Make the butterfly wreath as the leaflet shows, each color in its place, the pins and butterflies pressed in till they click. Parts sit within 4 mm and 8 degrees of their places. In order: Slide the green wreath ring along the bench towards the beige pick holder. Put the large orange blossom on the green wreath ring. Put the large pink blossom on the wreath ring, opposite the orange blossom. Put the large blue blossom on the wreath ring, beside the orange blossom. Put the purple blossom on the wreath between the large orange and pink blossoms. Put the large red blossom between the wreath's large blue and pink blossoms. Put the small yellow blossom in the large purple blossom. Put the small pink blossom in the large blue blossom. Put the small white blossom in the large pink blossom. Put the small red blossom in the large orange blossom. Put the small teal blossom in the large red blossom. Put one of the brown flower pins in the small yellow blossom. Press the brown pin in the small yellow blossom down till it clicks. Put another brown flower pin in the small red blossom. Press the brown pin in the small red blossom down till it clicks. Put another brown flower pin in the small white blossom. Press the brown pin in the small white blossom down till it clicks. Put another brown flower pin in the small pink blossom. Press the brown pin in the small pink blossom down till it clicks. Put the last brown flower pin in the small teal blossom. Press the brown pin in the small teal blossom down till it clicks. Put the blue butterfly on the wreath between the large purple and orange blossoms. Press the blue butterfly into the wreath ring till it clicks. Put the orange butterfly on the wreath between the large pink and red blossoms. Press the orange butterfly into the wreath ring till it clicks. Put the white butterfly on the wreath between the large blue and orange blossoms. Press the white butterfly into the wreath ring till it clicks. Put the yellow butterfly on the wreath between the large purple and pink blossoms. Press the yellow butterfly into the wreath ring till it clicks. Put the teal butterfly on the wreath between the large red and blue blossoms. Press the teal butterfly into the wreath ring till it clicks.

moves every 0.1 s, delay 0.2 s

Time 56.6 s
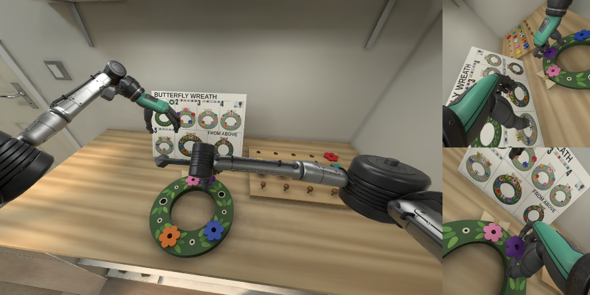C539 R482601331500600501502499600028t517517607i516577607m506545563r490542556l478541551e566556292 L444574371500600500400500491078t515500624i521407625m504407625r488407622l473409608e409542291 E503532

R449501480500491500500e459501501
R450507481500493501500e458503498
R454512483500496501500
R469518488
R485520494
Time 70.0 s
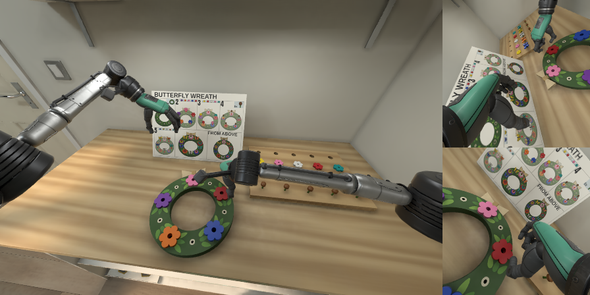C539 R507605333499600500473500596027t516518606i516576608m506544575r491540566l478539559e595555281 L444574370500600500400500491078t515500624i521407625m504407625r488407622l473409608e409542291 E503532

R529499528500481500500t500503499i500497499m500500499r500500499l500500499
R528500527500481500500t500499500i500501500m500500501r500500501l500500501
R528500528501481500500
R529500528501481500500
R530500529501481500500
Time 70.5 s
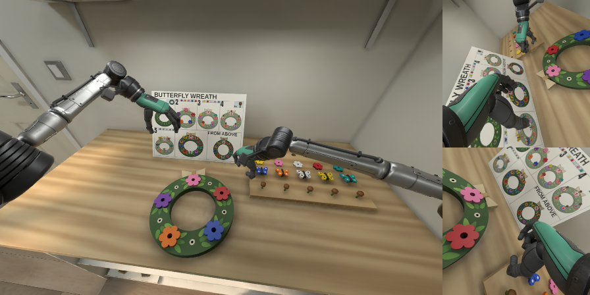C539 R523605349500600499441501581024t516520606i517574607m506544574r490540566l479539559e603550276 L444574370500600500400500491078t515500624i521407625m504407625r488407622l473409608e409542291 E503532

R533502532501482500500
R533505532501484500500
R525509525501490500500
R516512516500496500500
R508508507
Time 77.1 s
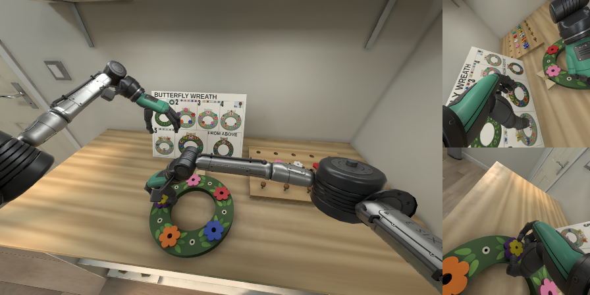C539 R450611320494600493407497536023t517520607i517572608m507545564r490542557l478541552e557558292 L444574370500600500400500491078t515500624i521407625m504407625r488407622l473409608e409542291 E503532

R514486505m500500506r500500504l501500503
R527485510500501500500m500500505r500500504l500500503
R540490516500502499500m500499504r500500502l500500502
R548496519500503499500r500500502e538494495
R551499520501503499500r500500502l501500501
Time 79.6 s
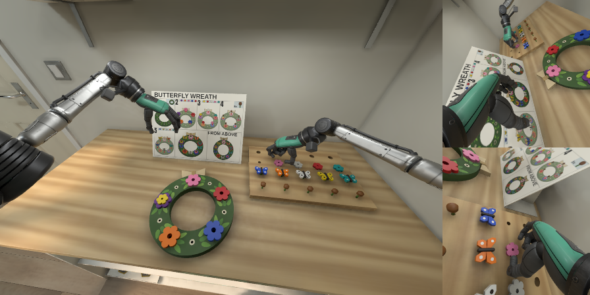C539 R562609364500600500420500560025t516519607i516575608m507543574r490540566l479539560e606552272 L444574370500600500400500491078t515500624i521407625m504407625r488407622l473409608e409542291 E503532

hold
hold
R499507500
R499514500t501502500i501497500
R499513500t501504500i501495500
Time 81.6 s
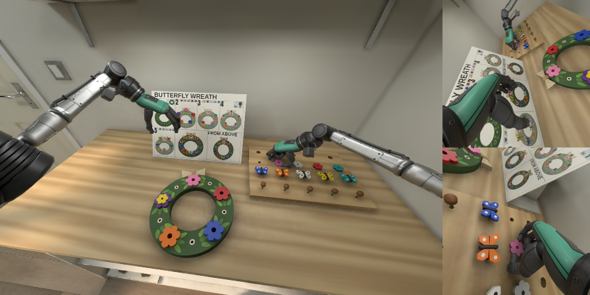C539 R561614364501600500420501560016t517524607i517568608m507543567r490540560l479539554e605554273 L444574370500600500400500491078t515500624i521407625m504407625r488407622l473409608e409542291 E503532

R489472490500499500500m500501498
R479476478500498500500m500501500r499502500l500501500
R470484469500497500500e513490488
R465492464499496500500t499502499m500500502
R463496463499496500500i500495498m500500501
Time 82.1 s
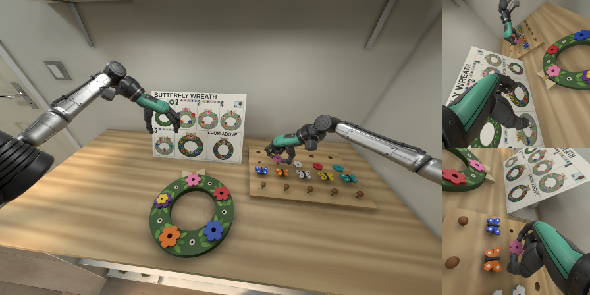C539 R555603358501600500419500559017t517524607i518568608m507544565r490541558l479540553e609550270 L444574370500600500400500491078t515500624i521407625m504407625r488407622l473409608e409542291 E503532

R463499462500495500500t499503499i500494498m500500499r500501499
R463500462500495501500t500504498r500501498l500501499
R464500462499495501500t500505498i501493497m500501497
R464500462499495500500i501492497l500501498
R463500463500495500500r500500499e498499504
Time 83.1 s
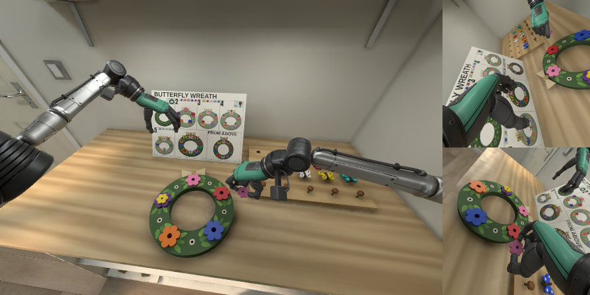C539 R512601315500600500409500542017t517524607i517568608m507545563r490543556l478542551e610550269 L444574370500600500400500491078t515500624i521407625m504407625r488407622l473409608e409542291 E503532

R464504464t500501499i501496499m500499502r500500501l501499501
R467509467500498501500r500499502l501499502
R477513476500498501500m500499503r500499503
R488515486l500500502e491508504
R495511494i500496498e495503502
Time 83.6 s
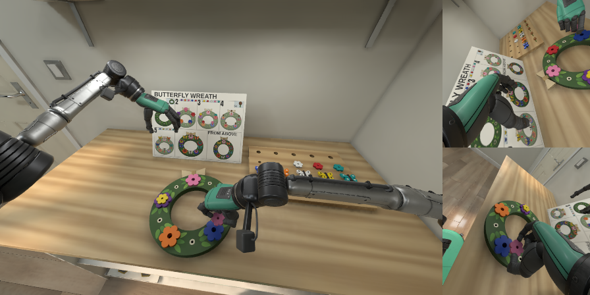C539 R495605297500600500407500538017t517524607i517568608m507544565r490542558l479541552e602556275 L444574370500600500400500491078t515500624i521407625m504407625r488407622l473409608e409542291 E503532

hold
hold
hold
hold
R500501501497499503500
R500503501495498505500
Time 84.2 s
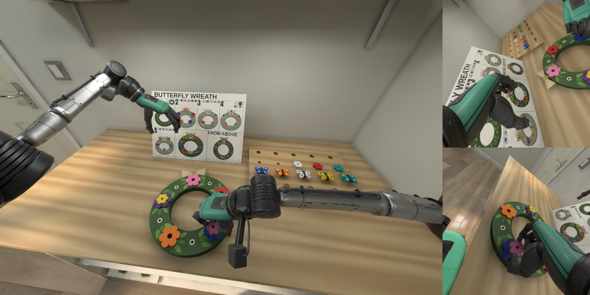C539 R494608295500600500407500538017t517524607i517568608m507544566r490542559l478541553e600557276 L444574370500600500400500491078t515500624i521407625m504407625r488407622l473409608e409542291 E503532

R501506501496499504500
R501507500
R500506500
R500505500r500500499
Rt500501500i500499500r500500499
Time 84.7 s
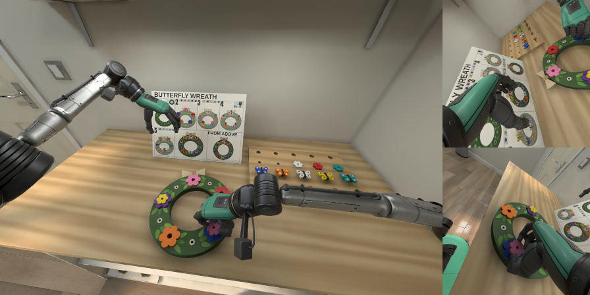C539 R494611296495600495407497536017t517524607i517568608m507544566r490542559l478541553e602558274 L444574370500600500400500491078t515500624i521407625m504407625r488407622l473409608e409542291 E503532

R500500500t500499500i500501500r500500501
R500499500t500498500r500500501
Rt500497500i500502500
Rt500497500i500503500
Ri500504500m500500501
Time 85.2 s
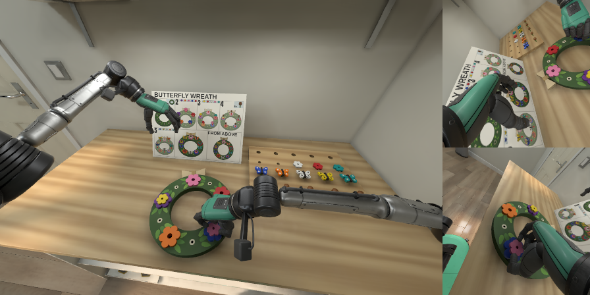C539 R494612296495600495407497536019t517523607i517569608m507544566r490542559l478541554e602558274 L444574370500600500400500491078t515500624i521407625m504407625r488407622l473409608e409542291 E503532

R500499499t499500500m500499504r500500502l500500502
R500494499m500500506l500500503
R501488501t499499500i499502500m500500506l501498504
R509482507r500500502
R518480513500501500500m500500502r500500502l501499503
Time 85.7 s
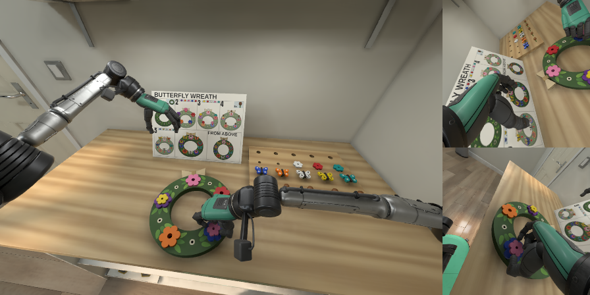C539 R494611296495600495407497536022t516521607i517573608m507543570r490542561l478541555e602558274 L444574370500600500400500491078t515500624i521407625m504407625r488407622l473409608e409542291 E503532

R529485521500502499500
R537492528500502499500r500500502
R541497531500503499500l500500501
R542499531501504499500m500500501r500499501
R541500531501504499500r500499501
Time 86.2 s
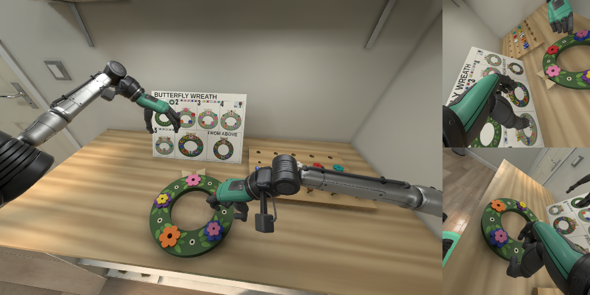C539 R508603306495600495408498539024t516519607i516574608m507544574r490542564l479539559e611551267 L444574370500600500400500491078t515500624i521407625m504407625r488407622l473409608e409542291 E503532

R541500531501505499500e511491487
R542501531501505499500r500499501
R542500531501505499500
R541500531501505498500
R541500531501505498500
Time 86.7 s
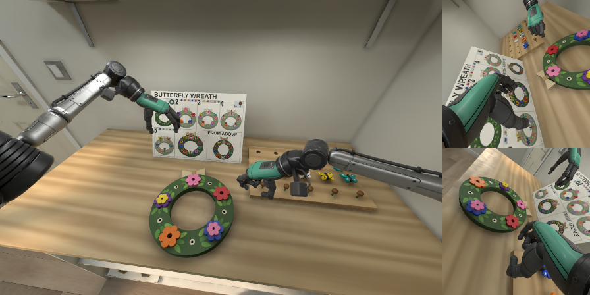C539 R528603322496600497411498546025t516519607i516574608m507544574r490541565l479539560e617548261 L444574370500600500400500491078t515500624i521407625m504407625r488407622l473409608e409542291 E503532

R541500531501505499500
R541500531501505499500
R541500531501504498500
R541500530501504498500e497497506
R541500531500504499500
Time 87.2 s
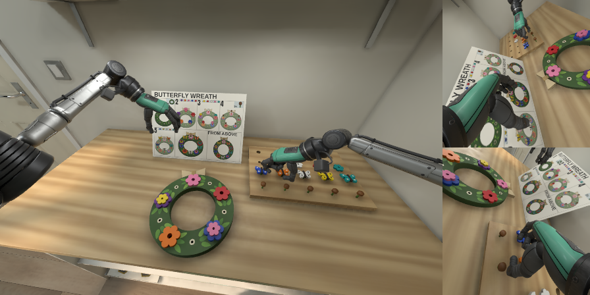C539 R551603339498600499416499554025t516519607i516574608m507544575r490540566l479539560e618547258 L444574370500600500400500491078t515500624i521407625m504407625r488407622l473409608e409542291 E503532

R540500531501503499500
R539505530501503499500
R537509527
R526514519
R514516510
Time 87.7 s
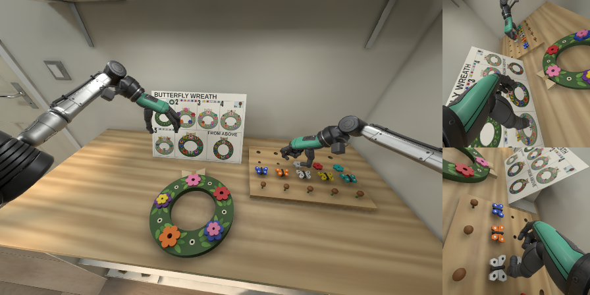C539 R575604358500600499420500560025t516519607i516574608m507544575r490540566l479539560e613549266 L444574370500600500400500491078t515500624i521407625m504407625r488407622l473409608e409542291 E503532

R505510504
hold
R500500500
hold
hold
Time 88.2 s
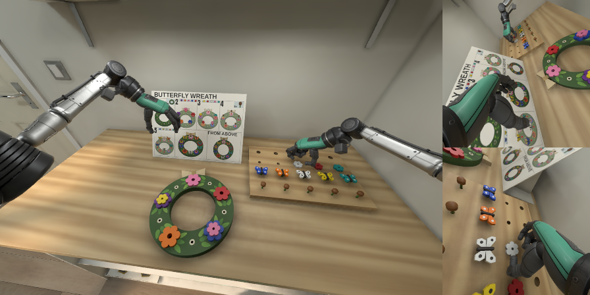C539 R581609362500600500420501560025t516519607i516574608m507544575r490540566l479539560e611551268 L444574370500600500400500491078t515500624i521407625m504407625r488407622l473409608e409542291 E503532

hold
R500507500
R500514500500501500500t501502500i501497500
R500514499t501504500i501495500
R500508500i501495500
R500503500i500495500
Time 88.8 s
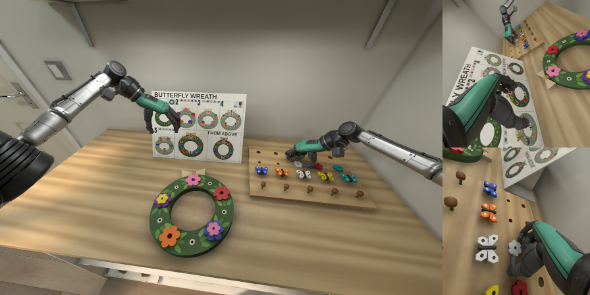C539 R581613362500600499420501560023t516520607i517573608m507544575r490540566l479539560e610552268 L444574370500600500400500491078t515500624i521407625m504407625r488407622l473409608e409542291 E503532

Ri500495500
Rt499497499i500495500
Rt500500499i500499500
Rt500503499i500498499m500500498r500500499l500500499
Rt501507499i501497499m500500497r500500497l501500497
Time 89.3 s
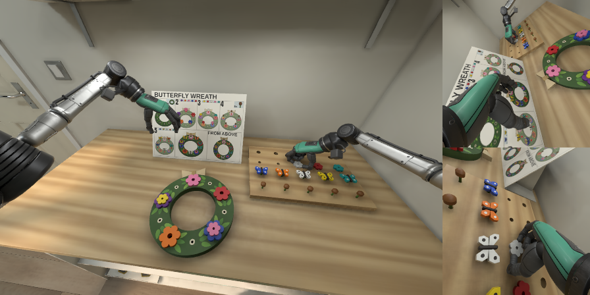C539 R581614362500600500420500560019t516521606i517566607m507544575r490540566l479539560e610553268 L444574370500600500400500491078t515500624i521407625m504407625r488407622l473409608e409542291 E503532

Rt501507498i501496498m500500497
Rt500507498i501493498m500500497r500500497
Rt500506498m500500497r500500497l501500498
Rm500500497l500500498
R500500500m500500497r500500497l500500498
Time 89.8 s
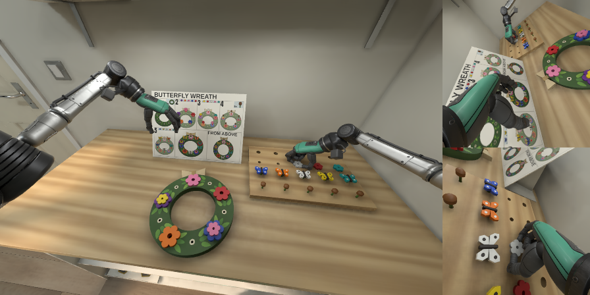C539 R581614362500600500420500560017t517524607i517568607m507544571r490540562l479539557e610553268 L444574370500600500400500491078t515500624i521407625m504407625r488407622l473409608e409542291 E503532

R500495500m500500497r500500497l500500498
R499488500
R493479499501501500500t500503498i501494498m500500497r500501497l500501498e506489497
R483475496500503500500t500502499i501496499r500501499e507486496
R468479493500506500500m500501499r499502500l500501499
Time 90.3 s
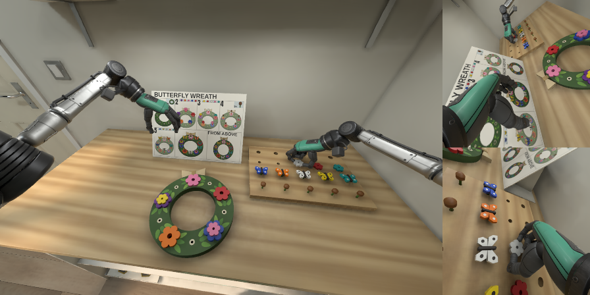C539 R580609362500600500421500561017t517524607i517568608m507544566r490540558l479540553e611551267 L444574370500600500400500491078t515500624i521407625m504407625r488407622l473409608e409542291 E503532

R456487491500508500500t499502499m500500501
R450494490500509500500i500495498
R448498490500511500500t499503499
R448500490500512501500i501494497m500501499r500500499
R448500490500513501500t500504498i501493497m500501498r500501498l500501499e492496511
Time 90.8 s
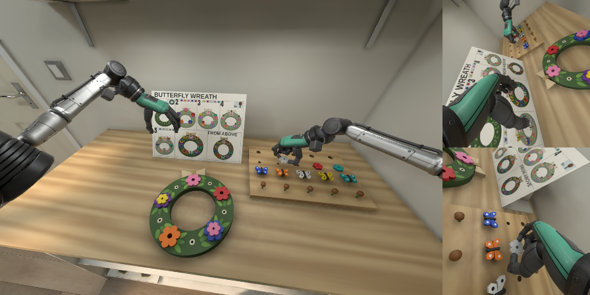C539 R557603357501600500431500572017t517524607i517568608m507544566r490542558l478541553e612547267 L444574370500600500400500491078t515500624i521407625m504407625r488407622l473409608e409542291 E503532

R448499490500514500500t500505498
R449499489500514500500i501492497m500500498l500501499
R449500489500514501500
R449500490500514501500
R448500490500514500500
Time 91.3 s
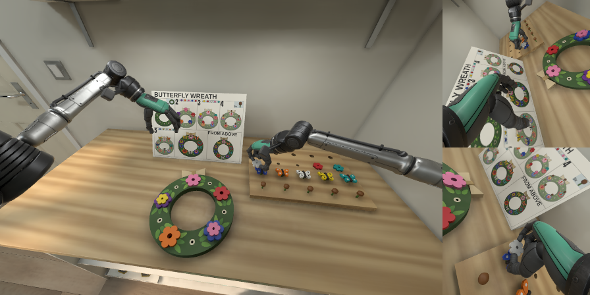C539 R529603351500600501451499587017t517524607i517568608m507545563r490543556l478542551e605547275 L444574370500600500400500491078t515500624i521407625m504407625r488407622l473409608e409542291 E503532

R448499490500514500500e465504525
R448499490500513500500e461503524
R449499490500512500500e458504522
R449501489500511500500t500504498i501493497e454505520
R449501489500510500500t500502498i501495498
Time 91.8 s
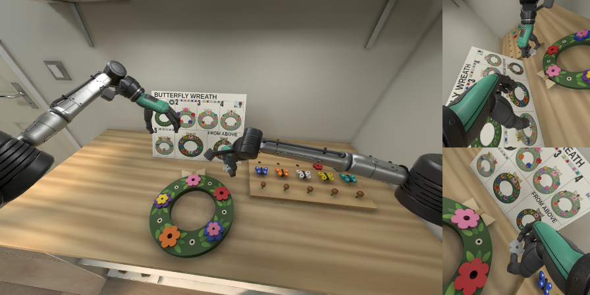C539 R500604346500600500474499596017t517524607i517568608m507545563r490543556l478542551e586550287 L444574371500600500400500491078t515500624i521407625m504407625r488407622l473409608e409542291 E503532

R449502490500508500500t500501499i501496499m500500502r500500501l501499501
R452505490500506500500t499501499m500500503r500499502
R465509493l501499502
R480511495
R492507498
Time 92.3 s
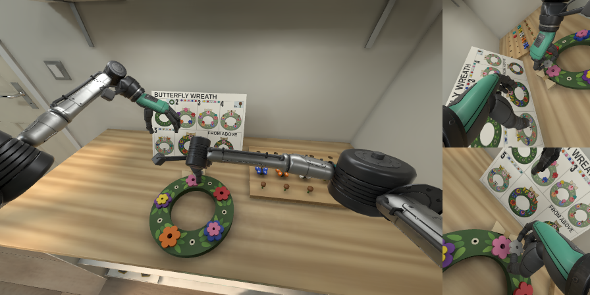C539 R475606341500600500487500599017t517524607i518568608m507545565r490542558l479541552e562554293 L444574370500600500400500491078t515500624i521407625m504407625r488407622l473409608e409542291 E503532

R498502500t500502499
R500500500i501495498
hold
hold
Ri500495498
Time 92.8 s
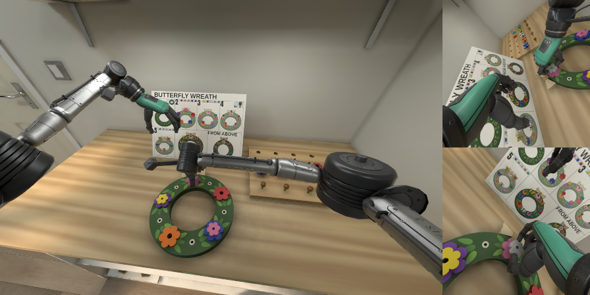C539 R473608341500600501486499599017t517524607i518568608m507545566r490542559l479541553e559555293 L444574370500600500400500491078t515500624i521407625m504407625r488407622l473409608e409542291 E503532

Rm500500499r500500499l500500499
Rt499503499
R500500500500500501500
R500501500501500504500r500501499e507501499
R501503500501500507500m500500499l500501500e511503498
R501505500500500506500
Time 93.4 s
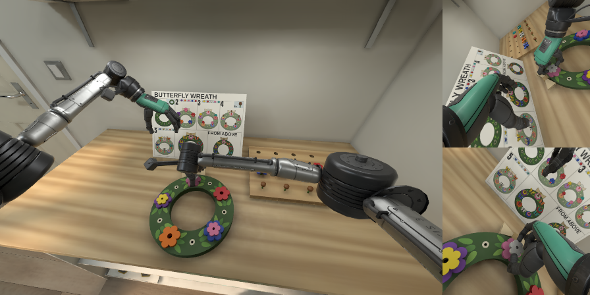C539 R473608341498600501486499599017t517524607i517568608m507545565r490542558l478541552e561555293 L444574370500600500400500491078t515500624i521407625m504407625r488407622l473409608e409542291 E503532

R501507500
R500506500
R500504500t500502499i501496499
Rt500501500i500499500
Rt500499500i500501500
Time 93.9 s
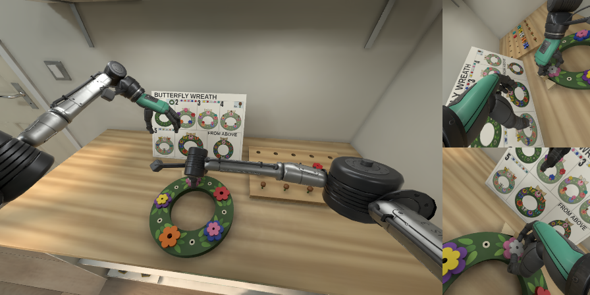C539 R473611341492600501486498599017t516524607i517568608m507545564r490543557l478542552e563557292 L444574371500600500400500491078t515500624i521407625m504407625r488407622l473409608e409542291 E503532

Rt500498500
Rt500497500i500502500
Rt500497500i500503500
Ri500504500m500500501r500500501l500500501
R500498500m500499503r500500502
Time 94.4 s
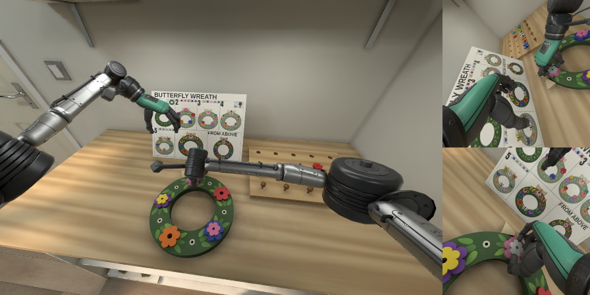C539 R473612341492600501486498599020t516522607i517569608m507545564r490543557l478542552e563557292 L444574371500600500400500491078t515500624i521407625m504407625r488407622l473409608e409542291 E503532

R500493500l500500502
R502488500t499499499i499502499m500499505r500498503
R514486502500499500500m500500505r500498504l501498503
R529487504500498500500t500499499m500500506r500500503l501499503
R542491506500495499500r500501503e540491494
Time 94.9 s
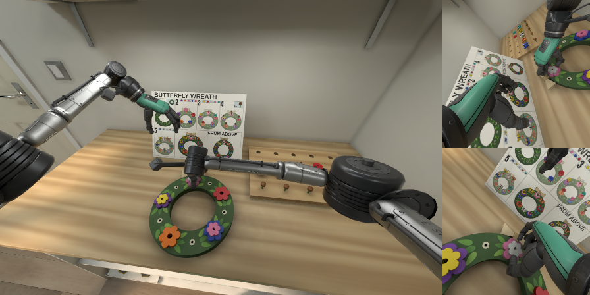C539 R474608341492600501486498599024t516520607i517574608m507543568r490542560l478541554e565556292 L444574371500600500400500491078t515500624i521407625m504407625r488407622l473409608e409542291 E503532

R551496507500493499500r500500502l500500502e547490489
R554499507500491499500m500500501r500500502e549492484
R554499507500490499500e546493480
R553500508499490499500r500499501l500500501e542492478
R553500508499489499500m500500501r500499501e538491477
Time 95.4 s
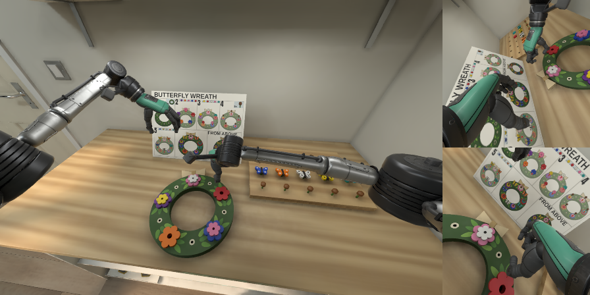C539 R496605344493600501476497597025t516519606i516574607m507544573r490541564l478540558e584552287 L444574370500600500400500491078t515500624i521407625m504407625r488407622l473409608e409542291 E503532

R554500507500488499500e535492476
R554499507500488499500l501499501e531492475
R553499508500487499500r500500501e526492476
R553499508500487499500e522493478
R554500507500487498500e518495480
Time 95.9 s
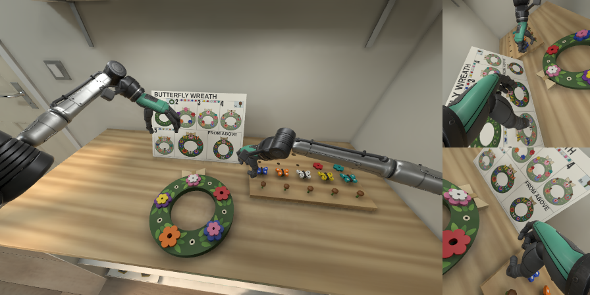C539 R528605349495600499454499589025t516519606i516574607m507543574r490541565l478540559e608547272 L444574370500600500400500491078t515500624i521407625m504407625r488407622l473409608e409542291 E503532

R554500508500487498500e515497482
R553500508500488499500e511498485
R553501507501488499500
R553499507501488499500
R553500507500489499500
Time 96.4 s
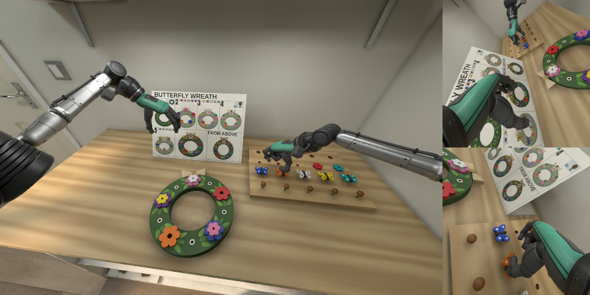C539 R558605353498600499435500576025t516519606i516574607m507543574r490540566l479539559e615546263 L444574370500600500400500491078t515500624i521407625m504407625r488407622l473409608e409542291 E503532

R553500508500490499500
R553501507501491499500
R552502507501493499500
R550505507500496499500e494499509
R537509505500498499500e493501510
